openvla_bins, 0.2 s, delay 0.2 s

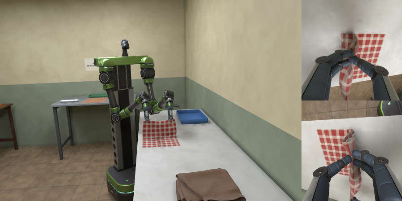R -29 176 1878, 11 99 -4, -8 5 100, 0, tips 0 -8 142, 12 8 145, -12 9 145. L 172 167 1880, 5 100 -5, 2 -5 -100, 0, tips 0 4 141, 12 -7 144, -12 -7 144. Base. Camera 709, -4 -98 -21

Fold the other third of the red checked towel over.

128 133 140 131 127 128 0 128 128 128 128 128 128 128 128 128 127 133 140 130 128 128 0 128 128 128 128 128 128 128 128 128 128 128 128
